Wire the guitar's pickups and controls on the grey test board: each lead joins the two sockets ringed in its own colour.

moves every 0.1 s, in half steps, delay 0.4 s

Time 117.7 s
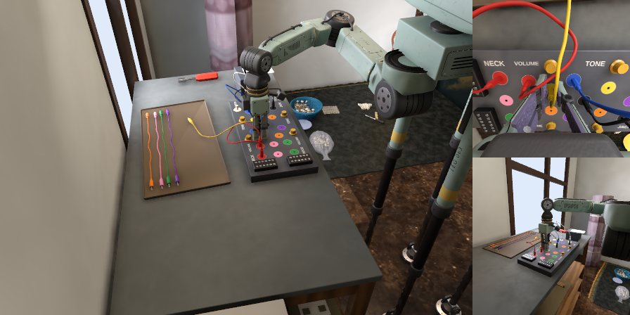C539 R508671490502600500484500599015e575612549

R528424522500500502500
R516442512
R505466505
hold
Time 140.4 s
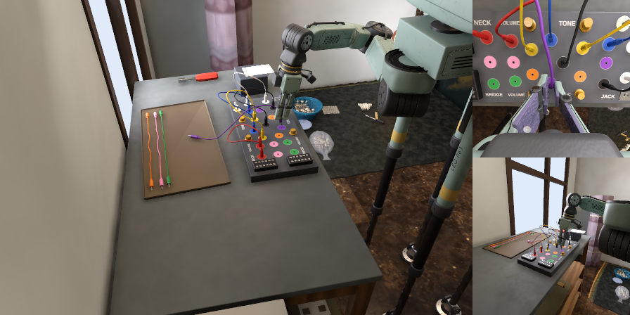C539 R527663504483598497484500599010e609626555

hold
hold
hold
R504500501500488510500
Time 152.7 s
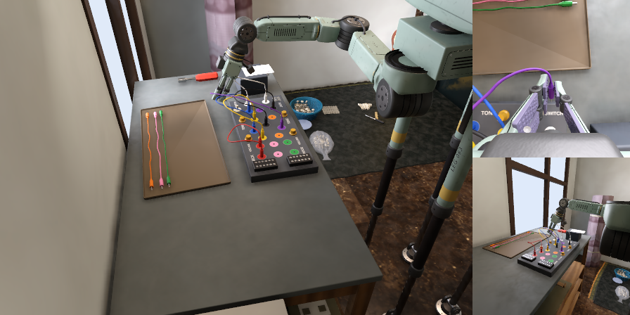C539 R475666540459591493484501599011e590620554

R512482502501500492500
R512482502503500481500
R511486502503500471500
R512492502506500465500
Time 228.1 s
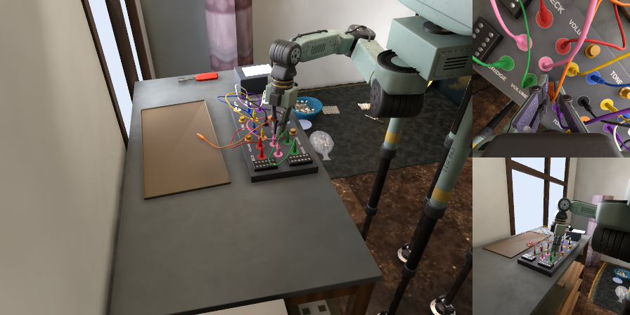C539 R523670491493599490419500559012e595627554

R500412500
R500382500e485438492
R500364500e494410487
R498360500e502392477
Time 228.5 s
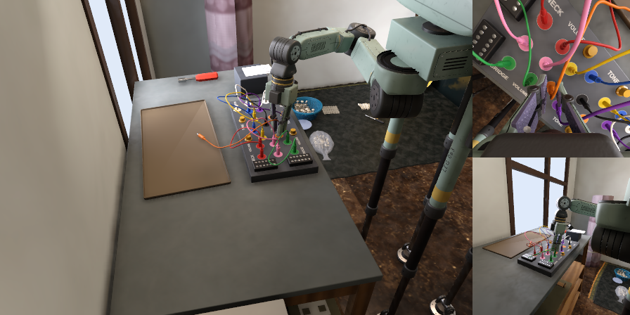C539 R523665491492599489419500559015e595623554

R490374500500496498500e492406475
R474396502500488498500e468436477
R438434506502474498500e432464481
R404466509504462497500e399486480
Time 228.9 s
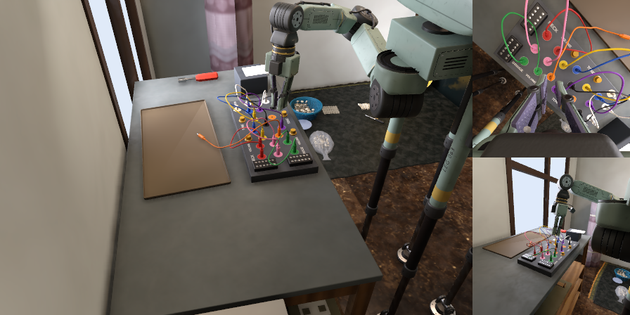C539 R523637491492599489419500559015e594606551

R376488510506450497500e376500473
R362500512506442499500e371506464
R360512510506440501500e387490453
R368526511506440501500e405490450
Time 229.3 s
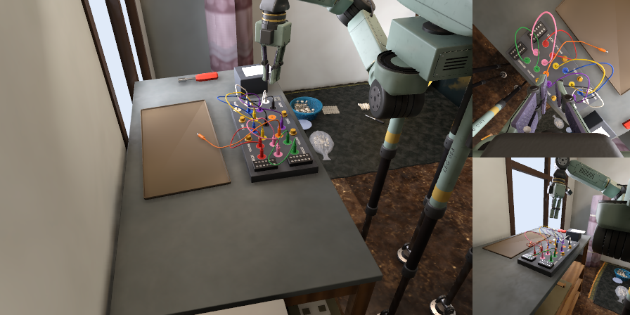C539 R514622492495599489412501547015e587597548

R392558511507438503500e421518464
R420594509507438505500e441550485
R442622505507440505500e469548499
R454636503507440505500e482542503
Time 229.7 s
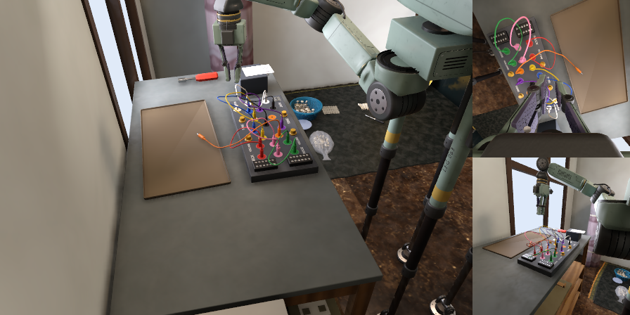C539 R486622494501600492400502508015e562596540

R462636504507442505500e483554505
R468624503505448505500e483560505
R478600503503464504500e491550506
R488570502502482502500
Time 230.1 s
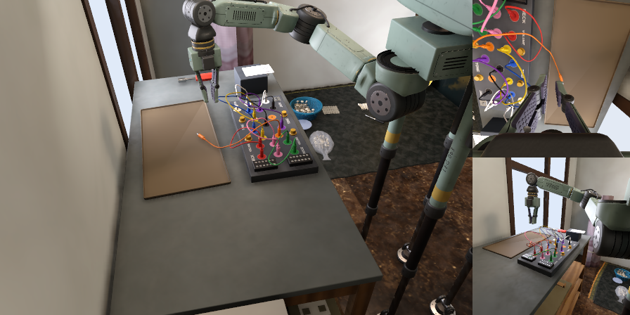C539 R469646495502600497409501459015e547605535

R496534501502494502500
hold
hold
hold
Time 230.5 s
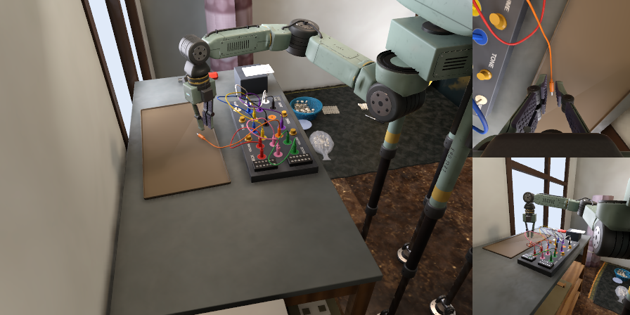C539 R464667496501600500423501437015e544615536

hold
R495514509
R488526516
R487534518498498500500
R488536516
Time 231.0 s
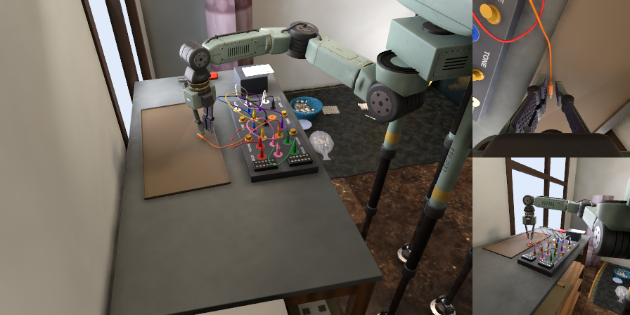C539 R464668496500600500423500436015e544616536

R494534511
R497528505
R500516500
R500506500
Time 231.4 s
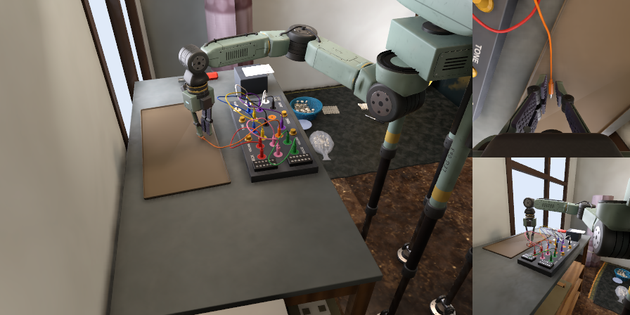C539 R462673499500600499424500435015e544620536

hold
R500504500500500500495
hold
hold
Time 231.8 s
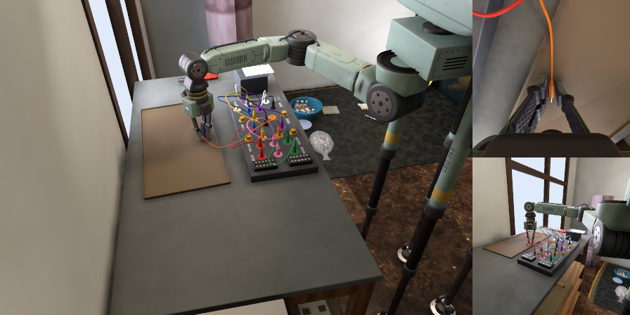C539 R461678500500600499424500435015e544622537

hold
R500500498
R500484498e500484498
R500466498
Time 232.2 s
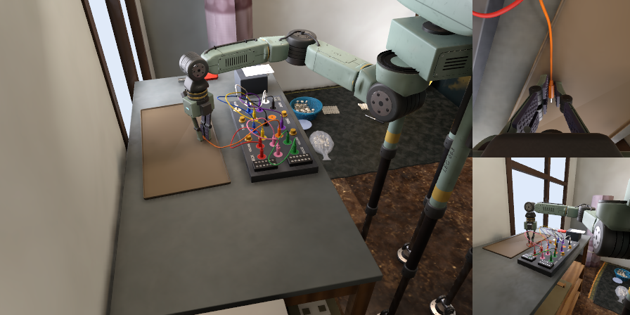C539 R462678500500600500424500436011e544622537

R500456500
R500462500
R498476500
hold
hold
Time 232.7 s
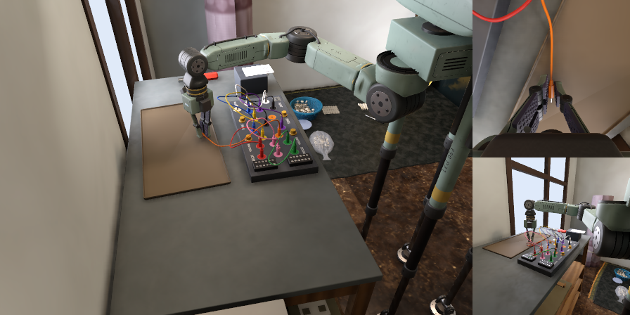C539 R462673499500600500424500435011e544619536

hold
R510486496500512500500
R519470493500526500500
R532446487498548498500e522466509
R540432483493568497500e528458510
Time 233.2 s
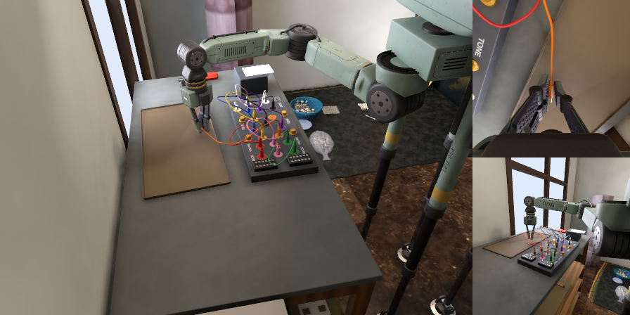C539 R461669500500600499424500435011e544617536

R542438483487586496500e535464515
R536454486481594497500e540480520
R529468489478598500500e549486525
R523478490476598504500e559492529
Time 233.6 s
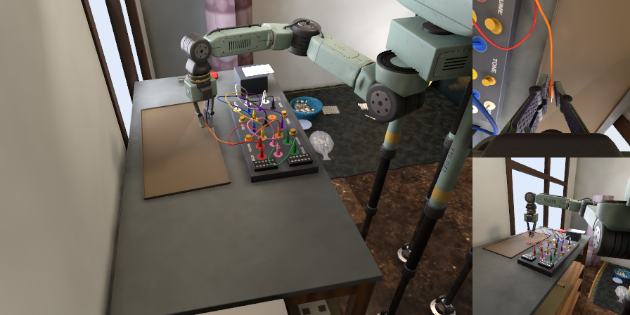C539 R467659497500600497407499463011e548611538

R523482490475600508500e570494531
R522482488478600512500e575488528
R522482488482598515500e578476522
R524484488484598517500e577464514
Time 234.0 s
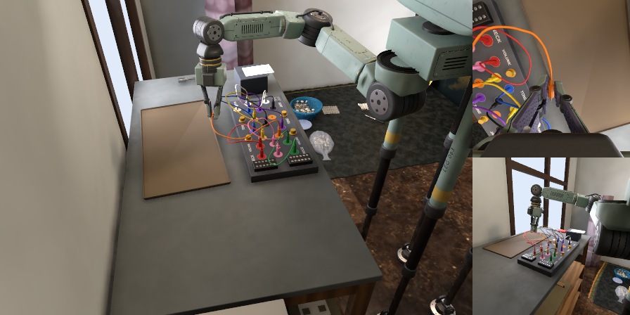C539 R473652495495599486403498524011e555608541

R522494488487586518500e564464506
R519512491492568515500e539486506
R513548494495542509500e514528512
R512580498497522505500e506546515
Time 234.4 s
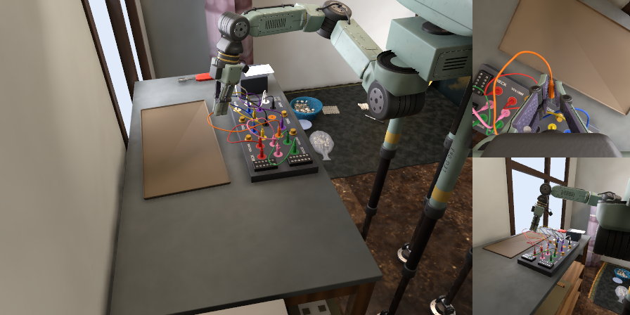C539 R479648492470594485451499587011e574602547

R510598500e504546514
R508594501
R508576501
R511552502
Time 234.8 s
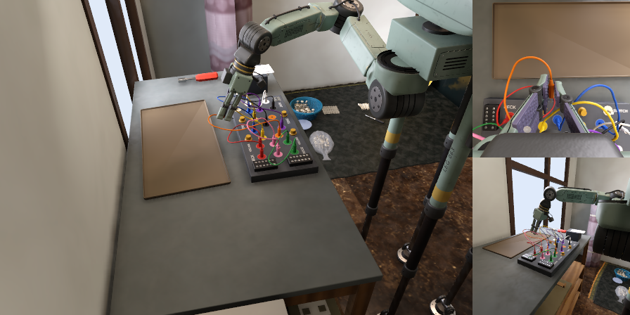C539 R482657491458591493484500599011e580605549

R512522502
R512506502
R511488502501500496500
R513478504502500489500
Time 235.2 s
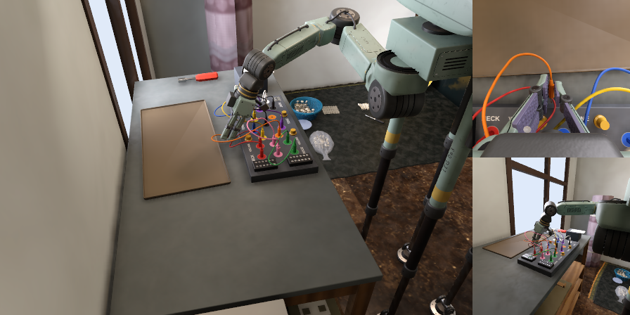C539 R484673491458590493484500599011e580613551

R517476503503500479500e482464489
R517480503503500471500e467460483
R516486501505500467500e454462479
R516490501506500465494
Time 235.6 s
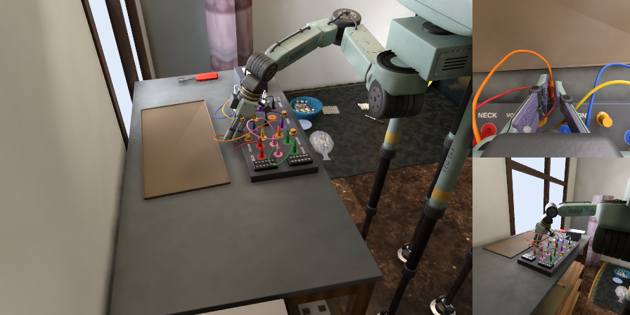C539 R486672491460591494484500599011e582613552

R510476500506500473489
R502454500503500483500
R500420500500500490500
R500390500500500490500e482480487
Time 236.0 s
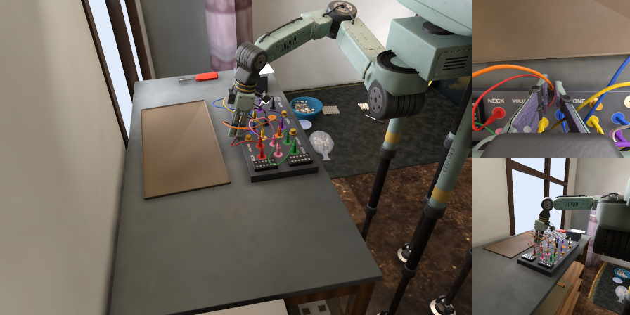C539 R490669492479598497484500599011e576605549

R502374500502500489500e481470481
R502372502503500491500e486452474
R502368500503500493500e483452472
R505382503501500494500e478476479
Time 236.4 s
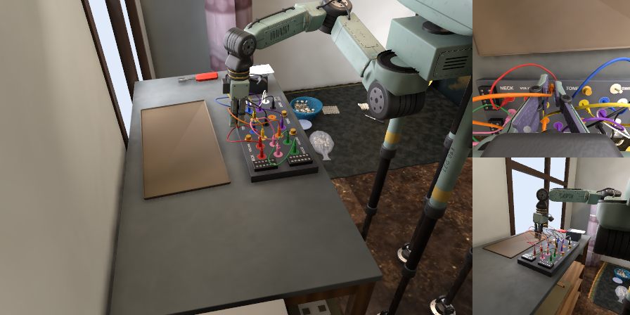C539 R490656492492600499484500599010e570600545

R519412519e499490494
R539444538e527506514
R565472563501502504500e567524536
R584492582499502508500e610520541
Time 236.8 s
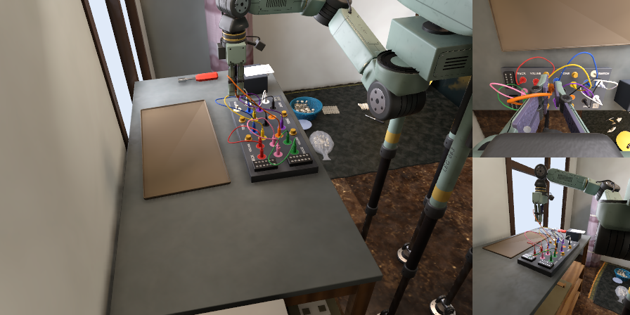C539 R491626492498600500484500599010e565591539

R589508589499500508500e635514535
R586522581499500508500e630524526
R567554562497500509500e618528515
R541586542497500507500e591538512
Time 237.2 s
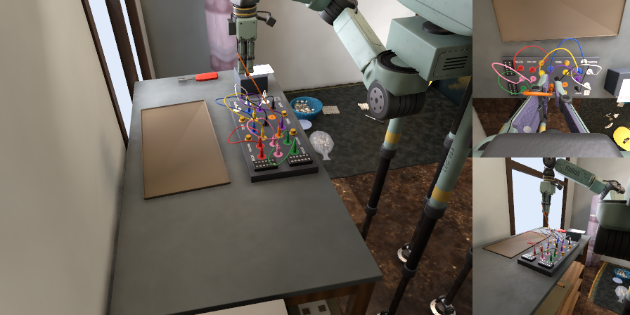C539 R501618501496600500484499599010e572592543

R524612524499500506500e565560516
R514626512499500508500e547578517
R509626507499500508500e541580514
R507618505499500508500e536574508
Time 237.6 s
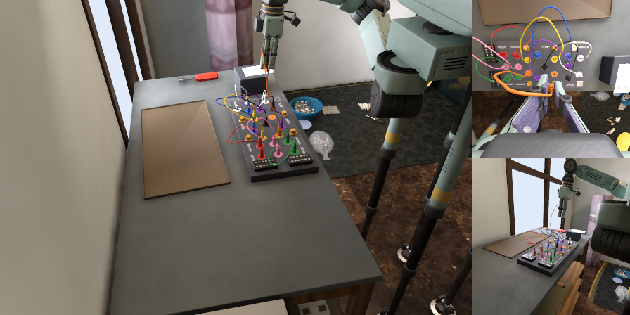C539 R517626517489599499484500599010e599597549

R505590503499500506500e527556504
R502560502
R500528500
R500508500
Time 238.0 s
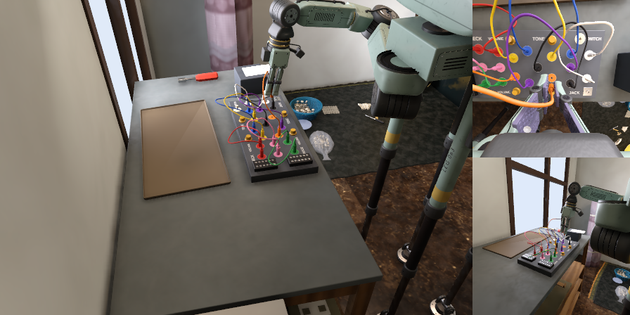C539 R520652520484599498484500599010e611612552

hold
hold
hold
hold
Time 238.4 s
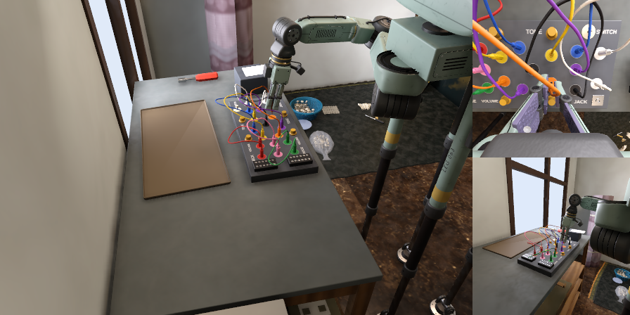C539 R520663520482598497484500599010e614621553

R500504500498500502500
R500510502497500505500
R502514502
R502516502
R500518500
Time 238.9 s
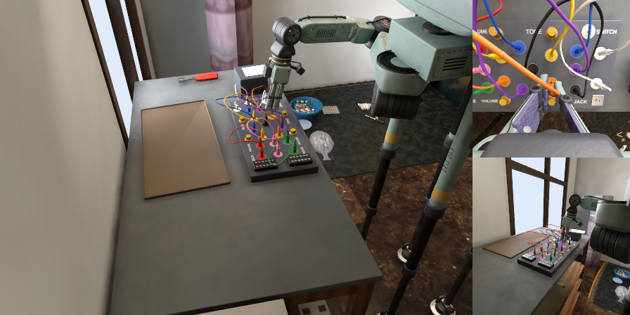C539 R520663520482598497484500599010e614621553

R500518500
R500518500
R500520500
R500520500
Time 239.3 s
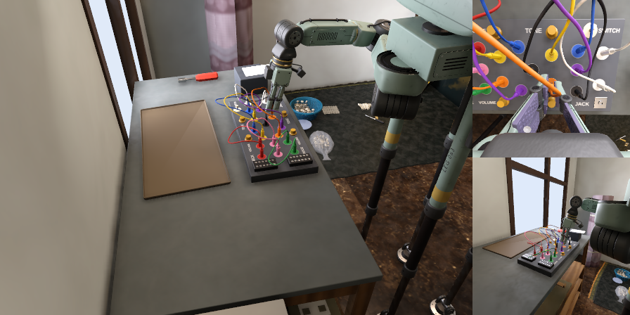C539 R520665520480598496484501599010e616624552

R500524500
R500518500
hold
hold
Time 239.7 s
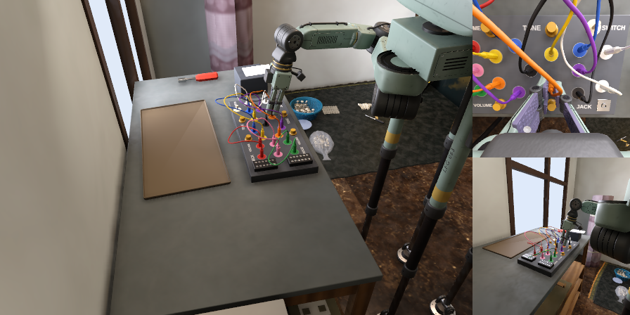C539 R520668520480598496484501599010e616626553

R500514500500500498510
R498510500500500498505
R498506500
R500490500
R502466500e502478500
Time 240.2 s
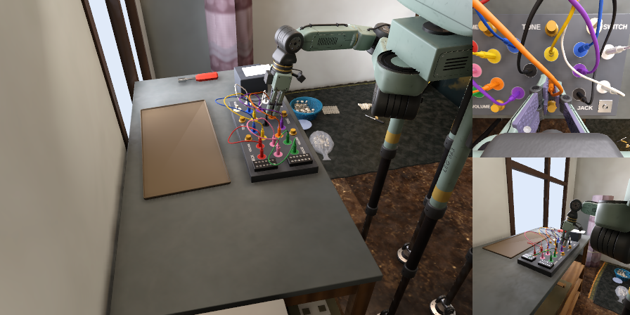C539 R520669520479598496484501599010e617626552

R500444500e496462499
R500406500e489448498
R500376500e487436496
R500356500e483428493
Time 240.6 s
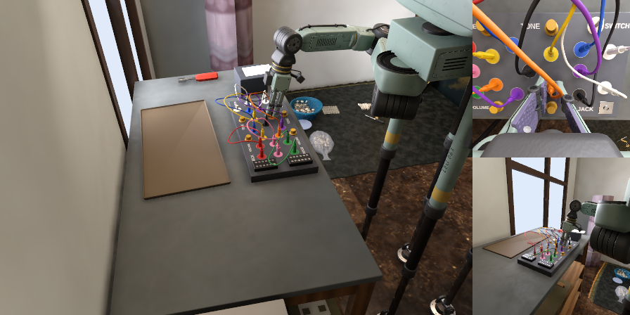C539 R520669520480598496484501599015e616625553

R500354500500500500530e478422487
R498354500e477420483
R500362500e475426482
R500392498e477442483
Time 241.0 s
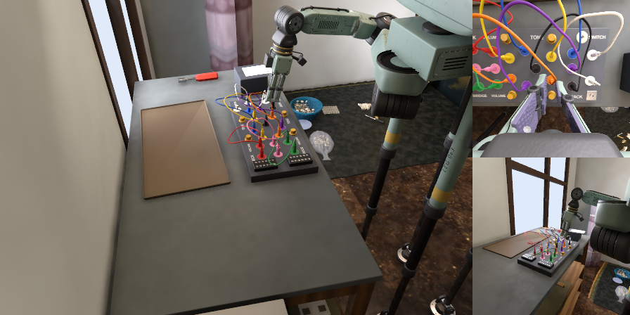C539 R520647520480598496484501599015e614612552

R500428498e486462488
R498466500e493480493
hold
hold
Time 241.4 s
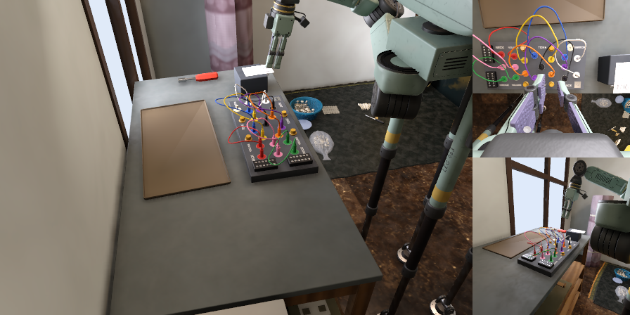C539 R520618520480598496484501599030e609597548

hold
hold
hold
hold
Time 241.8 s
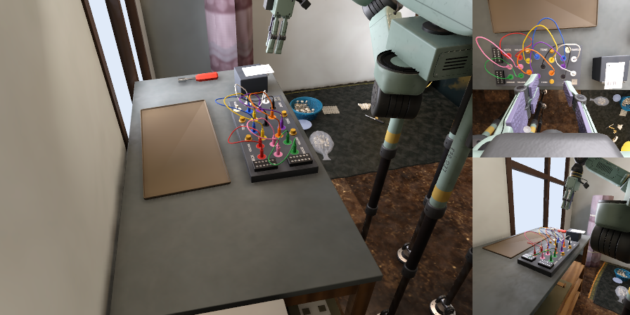C539 R520611520480598496484501599045e608595547

hold
hold
hold
hold
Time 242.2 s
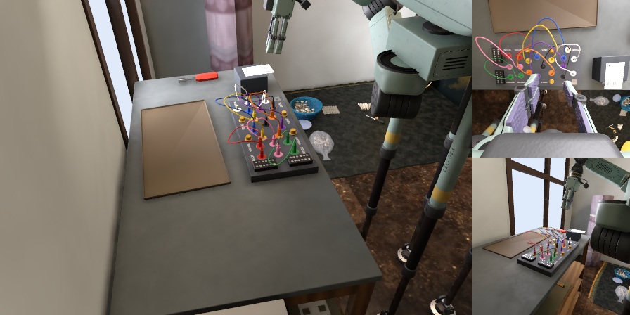C539 R520611520480598496484501599045e608595547

hold
hold
hold
hold
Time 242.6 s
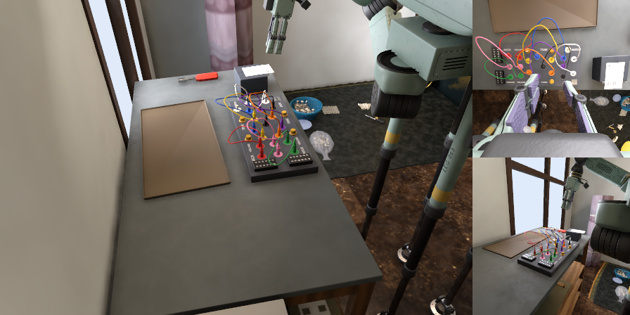C539 R520611520480598496484501599045e608595547

done
